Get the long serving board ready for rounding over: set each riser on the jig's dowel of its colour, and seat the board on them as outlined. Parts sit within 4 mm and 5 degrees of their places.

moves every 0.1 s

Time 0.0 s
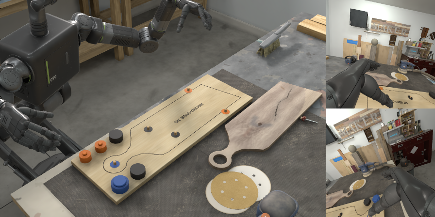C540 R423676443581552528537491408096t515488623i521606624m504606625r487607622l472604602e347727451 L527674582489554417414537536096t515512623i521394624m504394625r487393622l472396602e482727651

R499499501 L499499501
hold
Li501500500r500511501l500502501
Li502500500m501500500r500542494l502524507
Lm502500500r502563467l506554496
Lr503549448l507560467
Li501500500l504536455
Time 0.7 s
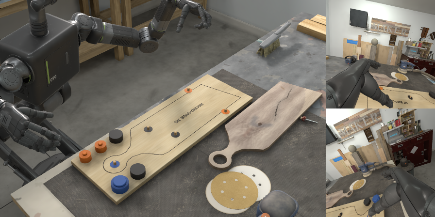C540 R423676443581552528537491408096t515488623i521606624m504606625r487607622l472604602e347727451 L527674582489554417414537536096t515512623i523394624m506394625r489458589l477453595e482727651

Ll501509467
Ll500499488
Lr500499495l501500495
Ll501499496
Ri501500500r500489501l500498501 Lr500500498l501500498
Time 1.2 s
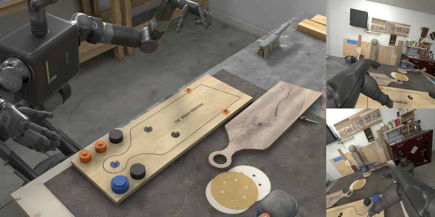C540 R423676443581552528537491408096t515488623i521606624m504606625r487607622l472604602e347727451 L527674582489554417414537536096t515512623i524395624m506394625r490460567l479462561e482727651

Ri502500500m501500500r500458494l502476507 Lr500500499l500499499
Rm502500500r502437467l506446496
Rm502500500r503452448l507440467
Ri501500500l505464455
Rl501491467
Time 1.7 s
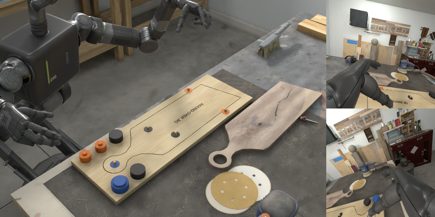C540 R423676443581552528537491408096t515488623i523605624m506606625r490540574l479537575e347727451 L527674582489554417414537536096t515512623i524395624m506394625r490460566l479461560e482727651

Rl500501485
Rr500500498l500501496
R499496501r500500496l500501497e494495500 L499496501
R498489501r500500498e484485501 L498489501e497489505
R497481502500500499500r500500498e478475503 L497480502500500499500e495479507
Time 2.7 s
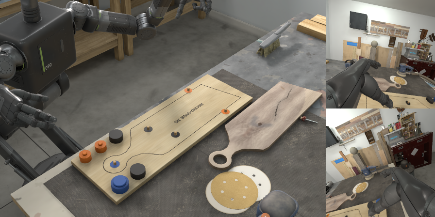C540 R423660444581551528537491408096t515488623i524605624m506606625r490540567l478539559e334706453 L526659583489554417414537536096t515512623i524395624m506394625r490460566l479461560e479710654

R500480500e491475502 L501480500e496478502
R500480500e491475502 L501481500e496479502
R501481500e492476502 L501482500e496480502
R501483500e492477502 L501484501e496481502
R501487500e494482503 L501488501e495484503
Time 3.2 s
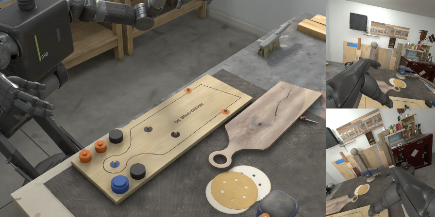C540 R423650443581551528537491408096t515488623i524605624m506606625r490540567l478539559e329693454 L527649582489554417414537536096t515512623i524395624m506394625r490460566l479461560e477698655

R501494500500500501500e496490503 L501494500500500501500e496491503
Re498497501 L500499500
hold
hold
hold
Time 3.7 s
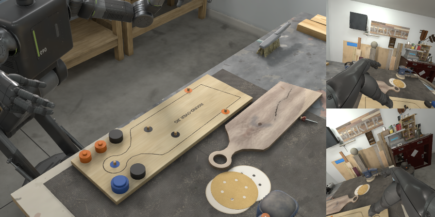C540 R424649443581552528537492408096t515488623i524605624m506606625r490540567l478539559e328690455 L527648582488554417414536536096t515512623i524395624m506394625r490460566l479461560e476696656

R504508501499499501500t500502501i500495501m500498500 L494504494t500498501i500505501m500502500
R511519500499498502500t500507501i500489501m500492500 L487511485501501501500t500493501i500511501m500508500
R518532498499496503500t500511501i500487501m500488500 L480520474503501502500t500489501i500514501m500512500
R523541497499495505500t500512501i500495500m500488500 L475525467504501503500t500487501i500512500m500512500
R526547497499495505500t500505500i500496500m500495500 L472528464504502503500t500489500i500504500m500511500
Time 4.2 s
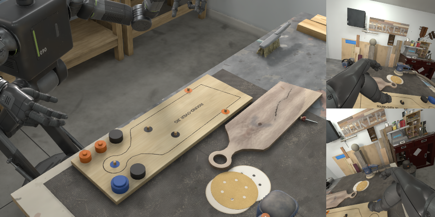C540 R431662443576556531543492410079t515499624i524593626m506594625r490540567l478539559e329695456 L519656572486557419414533538078t515501625i524410626m506406625r490460566l479461560e474701654

R526547498499495505500t500502500i500501500m501500500 L471528464504502503500t500496500i500503500m500505500
R526548499499494505500t500506500i500497500m500497500r500500499 L471528463504502504500i500500499m501500500
R526546499499494505500t500502500i500499500m500498500e511512502 L472527464503502504500t500495500i500504500m500502500l500500499
R526547498499495506500t500505500i500498500m500497500e515514502 L471528464504502503500t500498500i500501500m500502500l500501500
R526547498499495506500t500499500m500499500e517515503 L471529464504502503500t500497500i500502500
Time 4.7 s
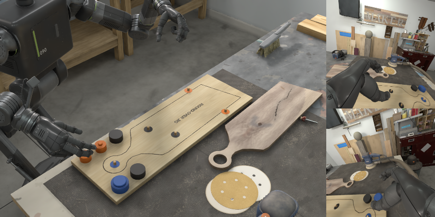C540 R445689441566564538553496415071t515504625i524591626m506591625r490540566l478539559e334703458 L503672552480562424413524543065t515493624i524414625m506412625r490460566l479461559e473709647

R527547498498495505500e519516504 L471528464504502503500t500501500i500499500
R526546499498495505500e521516505 L471528464504502503500
R526547499499496504500e522518507 L471529464504502503500l500499500
R525544499499497503500e521517508 L471528465504501503500
R520536500499498502500e518514507 L471528465504501503500
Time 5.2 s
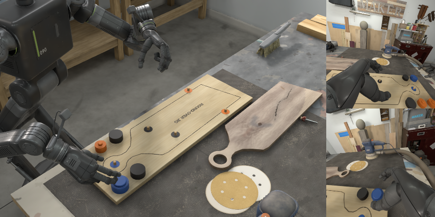C540 R459716440557570543561499420072t515503625i524590626m506590625r490540566l478539559e346712461 L487688532474566430413516547066t515494625i524413625m506412625r490460566l478461560e470716634

R514523500 L471527465503502503500
R506511501 L471528465503502503500
L470528465504502503500
R499498502500500500500 L471529466504501503500
L472531466504501503500e491506476
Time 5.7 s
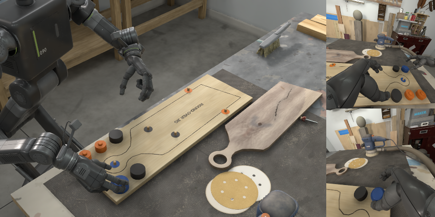C540 R463723440556571543561499421072t515503625i524590626m506590625r490540566l478539559e349714462 L469707510467570436414506551066t515494625i524413625m506412625r490460566l478461560e463723616

L475534468503501503500e494503483
L478535472502501503500e491506485
L483530480502501502500e488509488
L489522489
L495512496
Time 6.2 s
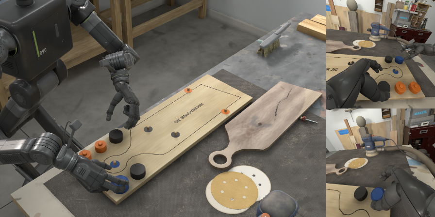C540 R463723440556571543561500421072t515503625i524590626m506590625r490540566l478539559e349714462 L460722499463571440415501553066t515494625i524413625m506412625r490460566l478461560e459727611

L498503500500500500500
hold
hold
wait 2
L500498502
R499497502 L500497502
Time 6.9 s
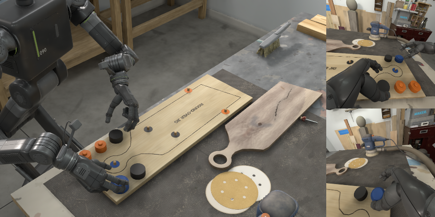C540 R463723440556571543561500421072t515503625i524590626m506590625r490540566l478539559e349714462 L459723498463571440415501553066t515494625i524413625m506412625r490460566l478461560e458727611

hold
L499498502
hold
hold
R502510504t500504500i500496500m500495500 L497511499500501501500t500495500i500505500m500505500
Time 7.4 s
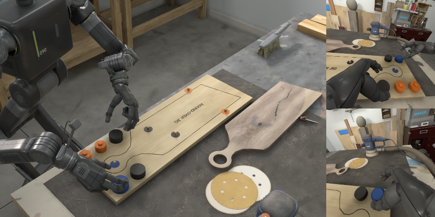C540 R463723440556571543561499421071t515504625i524590626m506590625r490540566l478539559e349714462 L459723498463571440415501553066t515494625i524413625m506413625r490460566l478461560e458727611

R505521506500500501500 L494522496
R505523506t500504500i500496500m500495500 L495523497i500505500m500505500
R502518504t500504500i500496500m500495500 L497519499t500496500i500505500m500505500
R500513503t500504500i500496500m500495500 L498514500t500496500i500505500m500505500
R500508502t500504500i500496500m500495500 L499508501t500496500i500505500m500505500
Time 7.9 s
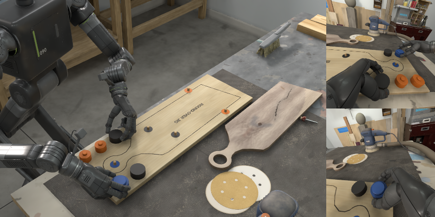C540 R464733442556571543561500421057t515510625i524583626m506581625r490540566l478539559e349718464 L457734497462571440416500554050t515487625i524422625m506422625r490460566l478461560e454731612

Rt500504500i500495500m500495500 Lt500496500i500505500m500505500
Rt500504500i500495500m500495500 L500500502t499496500i500505500m500505500
Rt500504500i500495500m500495500 Lt499501500i500500499m500505500
Rt499500500i500499500m500499500 Lt500499500i500501500m500501500
Rt500505499i500499499m500498499 Lt500493499i500503500m500501499r500499499l501500499
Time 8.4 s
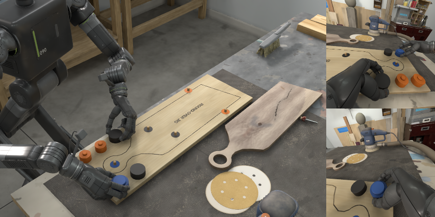C540 R464734442556571543561500421052t515511625i524578626m506577626r490540566l478539559e349718465 L457734497462571440416500554046t515486625i524425625m506426626r490460566l478461560e454731613

Rt500510499i500497499m500496499r500500497l501500497 Lt501488499i499505500m500503499r500500497l501500497
R500497501t501511499i500496500m500495499 L500498501i499505499
R500490501t501511499i499494500m500494499r500500497 L500491501t500489499i499507499m500506499r500500497l501500497
R499480503r500500497l501500498 L500482501r500500497
R497470509499499500500r500500497l501501498e500494496 L504472503r500500497l500500498
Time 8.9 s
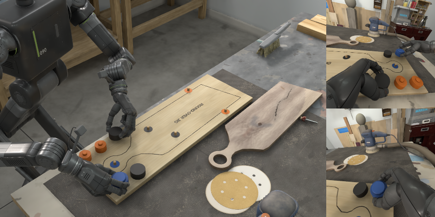C540 R464729442555571543561500421049t515513624i523578626m506577625r490540562l479539556e350717464 L458730497462571440416500554043t515484625i523426625m506426625r490460561l479460555e454730612

R495467518500498500500r500500497l500500498 L511468507i500506499r500500497l500500498
R491477533500496500500r500500497l500500498 L525476513e519484506
R488491545500495500500 L538488518t501489498r500499497l500499498
R488502545500495500500r500501498l500501498 L544495520
R491508537500496500500 L543499520
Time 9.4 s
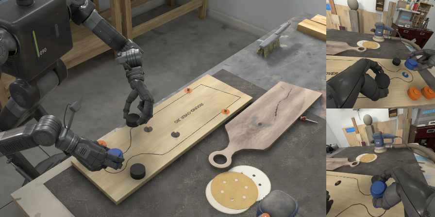C540 R459722461552571546567500425049t515513624i523578626m506577625r491540558l479540552e344717464 L475721504462571440416500554043t515485624i524426625m506426625r491459557l479460553e463723617

R494514522500497500500 L536505517r499499499l500499499
R497517510r499501499l500501499 L528510513
R499510504 L516514508
L507516505t502489499r500498499l500499499
Rr500502499 L501510503
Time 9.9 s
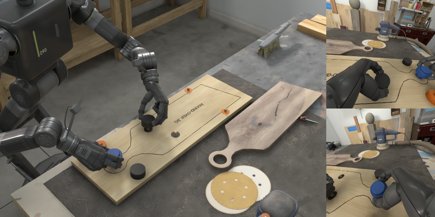C540 R458728465551571548568500427049t515513624i523578626m506577625r490542557l478542551e341719466 L486728509462571440416500554043t516485624i524426625m506427625r490457556l478458551e464723623

hold
L499499501
hold
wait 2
R500501501 L500500501
R500504501 L500502501
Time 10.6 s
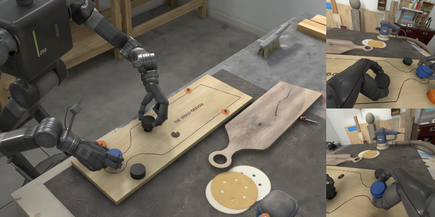C540 R458729465551571548568500427049t515513624i523578626m506577625r490543556l478542551e341719466 L486729509462571440415500553043t516485624i524426625m506427625r490457556l478458551e464723623

R499506501 L499506501
R499507501 L499508501
R499508501 L500508501
R500507501 L500506501
R500505501 L500505501
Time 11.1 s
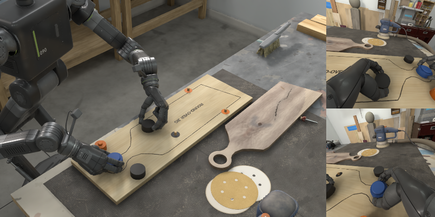C540 R458733465551571548568500427049t515513624i523578626m506577626r490543556l478542551e341720467 L486733509462571440416500554043t516485624i524426625m506427625r490457556l478458551e463725623

R500503501 L500504502
R499501501
R499500501 Lt500488499m500504499
hold
hold
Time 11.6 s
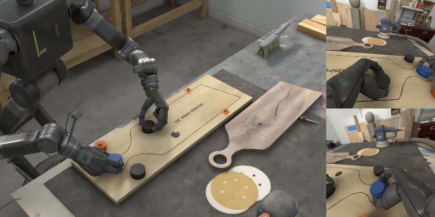C540 R458734465551571548568500427049t516513624i523578626m506577625r490543556l478542551e340721468 L486734509462571440416500554043t516485625i524426625m506427625r490457556l478458551e463725624

R500498501t500505500i500497500m500497500 Lt500494499i499503499m500502499
Rt499500500i499500500m500499500e501503502 L500498501t501500500i500501500m500501500
Rt500499500i500501500m500501500 Lt500501500i500499500m500499500
R499496502t500499500i500502500m500502500 L499496501t500501500i500498500m500498500
R499487501t500499500i500503500m500503500 L500487502t500502500i500497500m500497500
R500477499t500498500i500503500m500503500 L499477502t500503500i500497500m500497500
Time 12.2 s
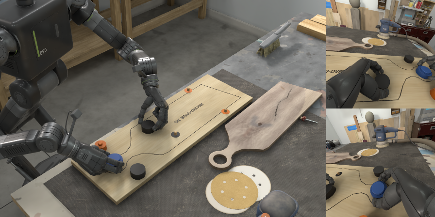C540 R458732465551571548568500427054t515510624i523580626m506579626r490543556l478542551e341721468 L486732509462571440415500553049t516487625i524424625m506424626r490457556l478458551e463724623

R507471494500498500500t500493500i500509500m500510500r500500503l500499501 L493468499t500507500i500491500m500490500r500501504l501502502
R516471487500496500500r500499504l500498505 L483466493500501500500i500491500m500490500l500501503
R530482480501492500500t500496500r500498507l500499504 L469475483500502500500t499503500r500503504l501502505e503493480
R539497477501489500500 L459487475500503500500m500498500r500501505l500501504
R535502480500491499500r500500503l500500502 L454497472500503500500r500501505
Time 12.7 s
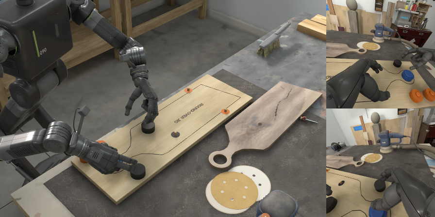C540 R469722457546571554576501435070t515504624i523589626m506589626r490541563l478540555e356715462 L474719502461571441417500556065t515493625i524414625m506414626r490460562l479460556e465721615

R525501487500494499500r500500502 L453501472500503500500r500500504l500500502
R512500495500497499500r500500502 L453505473499503500500
Rl501500502 L454507474499503500500l500500502
R500499502499500500500 L464508480r500500501
L476505487500502500500
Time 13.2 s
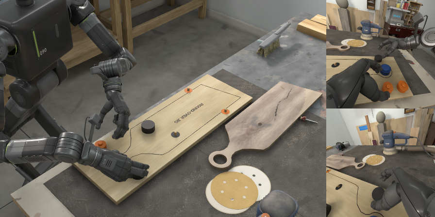C540 R476723453543570557580500440070t515504624i523589626m506589626r490541565l479540558e364714463 L450722488458571443420500559065t515493625i524414625m506414626r490460566l478460559e455725601

Rl500499501 L488503494l501501501
Rr500499501 L497500499
hold
hold
R500509504t500503500i500499500m500497500e500507505 L497510499t500498500i500503500m500503500e498503501
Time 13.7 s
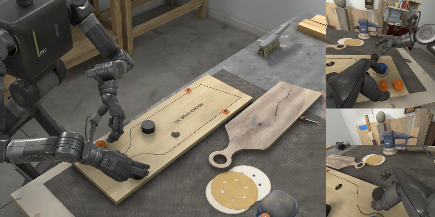C540 R476723453543571556580500440070t515504624i523589626m506589626r490540566l478539559e365714463 L447723486457571444420500561065t515493625i524414625m506414626r490460566l479461560e454726599

R502520506t500505500i500497500m500495500e500511508 L495520497499499501500t500496500i500505500m500505500e494507503
R503523506e500510508 L496523497i500505500m500505500
R502518504t500504500i500497500m500495500 L497518498t500496500i500505500m500505500
R501512503t500504500i500496500m500495500 L498513500t500496500i500505500m500505500
R500507502t500504500m500494500 L499507501t500496500i500505500m500506500
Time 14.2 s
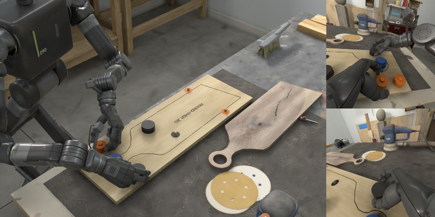C540 R478733455543571557580500440058t515510624i523585626m506582626r490540566l478539559e365718466 L445733484457570443420500560052t515488625i524421625m506421626r490460566l479461560e451729601

R499503501t500504500i500496500m500494500 L500503502t500496500i500505500m500506500
Rt500504500i500496500m500494500 Lt500496500i500505500m500506500
Rt500504500i500496500m500494500 Lt500496500i500505500m500506500
Rt500504500i500495500m500497500 Lt500495500i500505500m500506500
Rt500499500i500495500m500499499 Lt500495500i500505500m500506500
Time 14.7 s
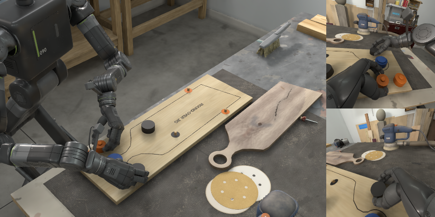C540 R478734455543571556580500440048t516514625i523578626m507576626r490540566l478539559e364718466 L445734484457570443420500560037t515482625i524429625m506430626r490460566l479461560e451729601

Ri500494500 Lt500499500i500505500m500503500
Ri500494500 Lt500498499i500501500m500502499
Rt499502500i500499500 Lt500493498i499501499m500503498r500500499l500500499
R500497502t500508499i500498499m500497499r500500499 L499497501t501487498i499503499m500505498r500500497l500500497
R500490502t500512499i500496499m500495499r500500497l501501498 L500490501t501489499l501500497
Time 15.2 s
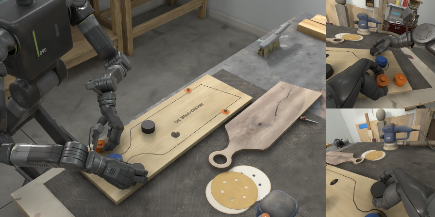C540 R478734455543571556580500440046t515513624i524574626m507575625r490540566l478539559e365718466 L445734484457570443420500560034t515480624i524431625m506432625r490460565l479461558e451729601

R500481502t501512499 L501480502t500492499m500504499r500500497
R503471506i499494499m499494499r500500497l501501497 L505471507t500493499r500500497l501499497
R508467514r500500497 L511467514500499500500r500500497
R517475527500499500500r500500497l500500498 L522477526500496500500r500500497l500500498
R525488538500497500500r500500497l500500498e525504509 L531490536500494500500l500499498
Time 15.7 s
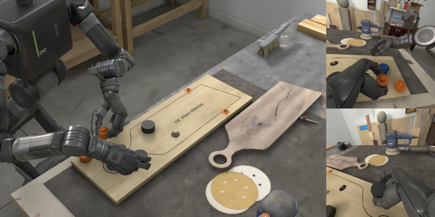C540 R481722460542571557580500440045t515514624i523574625m506574625r490540561l479540556e369715464 L451722490459570442418500558034t515480624i524431625m507431626r490460560l479460554e456726603

R529496544e528507514 L535498540500493500500
R530498544500498500500r500501497l500501498e528505515 L535499541500493500500r500499498l500499499
R528498543500497499500e528503515 L534499540500494500500
R528499543r500501498l500501498e529503517 L534500539500493500500
R528499542500498500500e530502518 L534499538500493500500r499498499
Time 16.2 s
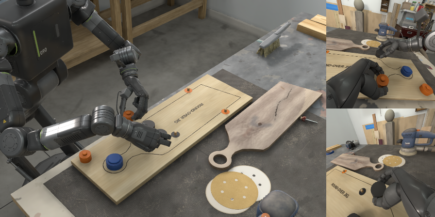C540 R498721484540570559583500444045t515514625i523574625m506574625r490541558l479541553e385717473 L471721511467570437411500546034t515480624i524431625m507431626r491459558l479459553e461727622

R527499541499498500500r499501498l500501498e529500519 L534499539500493500500e507495537
R524504537499498500500e524501519 L535499540500493500500
R519508530 L535499540500493500500
R510515518500499500500r500502500 L535500540500493500500
R504515507 L534499539500493500500
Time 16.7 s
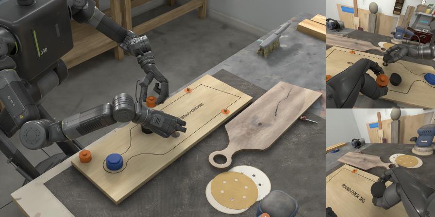C540 R510725501538571559585500447045t515514625i523574625m506574625r490542556l478542551e396718481 L491722532475570433406499534034t515480624i524431625m507431626r490458557l479459553e463724642

R500510501 L534498538500493499500
L534499537501493499500
L535499539500493500500
R498499500 L534500539500493500500
L534500539500493500500
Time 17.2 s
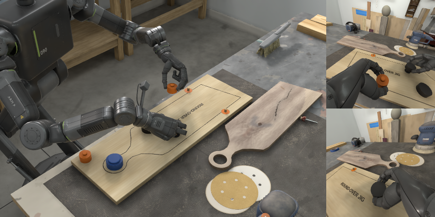C540 R510728501538571560585500447045t515514625i523574625m506574625r490543556l478542551e395719482 L511722553485570430402500521034t515480624i524431625m507431626r490458557l479459553e462719657

L533500537500493500500e499487522
L529504533500494500500
L524509526500495500500
L514514515
L505515506
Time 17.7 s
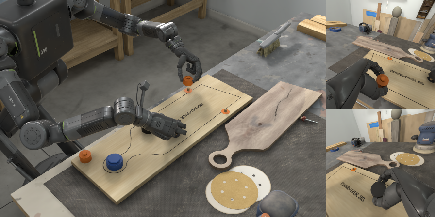C540 R510728501538571560585500447045t515514625i523574625m506574625r490543556l478542551e395719482 L526726568491570429401499512034t515480624i524431625m507431626r490458557l479459553e460715666

L500510501
L499503500
hold
hold
hold
hold
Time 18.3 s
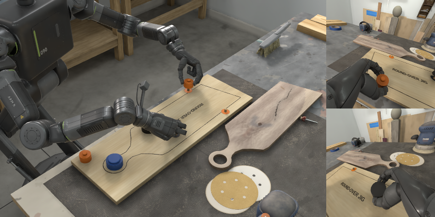C540 R510728501538571560585500447045t515514625i523574625m506574625r490543556l478542551e395719482 L526729569491570429401499512034t515480624i524431625m507431626r490458557l479459553e459716667

R499499499 L498498498
L497498497
R498499499
hold
hold
hold
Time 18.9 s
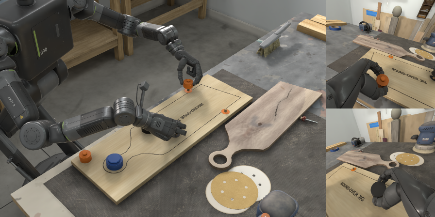C540 R510728501538571560585500447045t515514625i523574625m506574625r490543556l478542551e395719482 L526729568491570429401499512034t515480624i524431625m507431626r490458557l479459553e459717666

R500500499497500501500 L500500500
R501502499494500503500 L501502500
R501504499 L501505500
R500507500 L499507500
R499508500 L498507500
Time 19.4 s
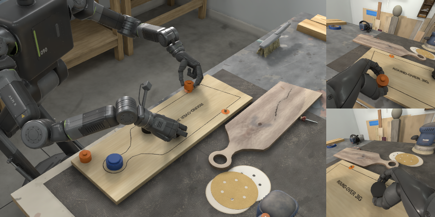C540 R510731500535575556585499447045t515514625i523574625m506574625r490543556l478542551e396718482 L526731568491570429401499512034t515480624i524431625m507431626r490458557l479459553e459717666

R498507500 L499507500
R498505500t499511499m501495499 L499505500
R499504499 L499503500
L499501500
R499500500 L499500500
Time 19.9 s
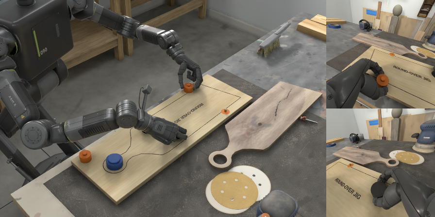C540 R510734500536575556585499447045t514514625i523573625m507574625r490543556l478542551e396719482 L526734568491570429401499512034t515480624i524431625m507432626r490458557l479459553e458718666

hold
Rt501511498
hold
hold
R499498500t501506500i500497500m500497499 Lt500496500i500502500m500502500
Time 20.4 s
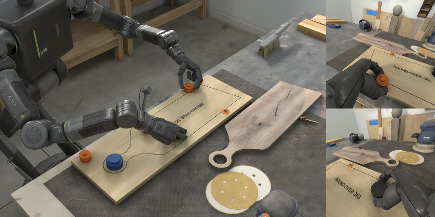C540 R510734500536575556585499447045t515514624i523574625m507574625r490543556l478542551e396719482 L526734568491570429401500512034t515480624i524431625m507432626r490458557l479459553e458718666

Rt500500501i500499500m500499500 L499498500t500499500i500499500m500500501
R499497500t500499500i500501500m500501500 Lt500501500m500499500
R499495500t500499500i500502500m500502500 L499496500t500501500i500498500m500498500
R498487499t500499500i500503500m500503500 L499487501t500502500i500498500m500497499
R495477497t500498500i500503500m500503500e502495497 L499477502t500503500i500497500m500497500
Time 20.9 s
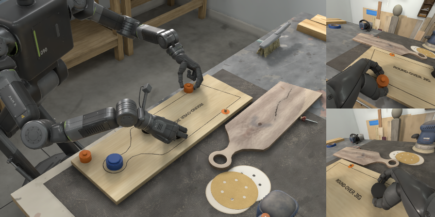C540 R510732500536575556585499447049t515512624i524576626m507576625r490543556l478542551e396719482 L526732568491570429401499512039t515482625i524429626m507429626r490458557l479459553e458718666

R487469493t500493500i500510500m500509500r500498503l500498503 L501470505500499501500t500507500i500491500m500490500r500501502l500501502
R477466489500501500500t500495500m500509500r500499503 L504468506500498503500i500491500m500490500r500502504
R463473484500502500500t500498500r500498506l501498506 L506473507501494507500t500503500r500503504l501502503
R452485481500503500500r500499504l500500504 L506483506501491512500r500502504l501502503
R447491480501503500500i500501500r500500504l500500502e455508480 L506487506500489514500t500499500r500500502
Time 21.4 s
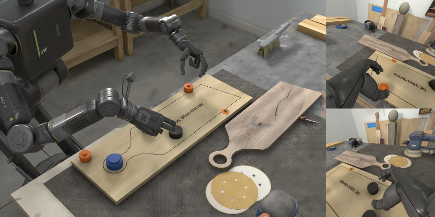C540 R495718494538575554583499444064t514507624i524585626m507586625r490541562l478540556e385717473 L529719572490569429401489504055t515489625i524419626m507418626r490461562l479462556e463712665

R446493480501503500500r500500502l500500502e453506483 L507489506500489514500r500500502l500500502
R446497480501502500500m499500500r500500502 L508490507501489514500r500500502
R446499480501502500500r500500502 L508490508501489514500r500500502l500500501
R446502480501503500500r500500502l501500501 L508491508501489514500m500501500l500500501
R446504479501503500500r500499501e438493491 L509491508501489514500r500499501
